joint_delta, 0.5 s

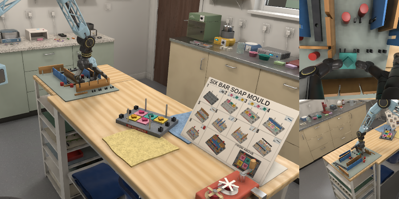R joints -3 54 -2 96 17 25 6, 785 47 29, 10 10 -99, 94 -34 6, 33, tips 0 -29 158, 30 124 157, 0 27 160, -30 125 157. Torso joints 628. Camera -442 -1201 681, 77 49 -40, 55 -83 5

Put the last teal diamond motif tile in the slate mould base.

R502505502500501493498499t500500500i500500500m500498500r500500500
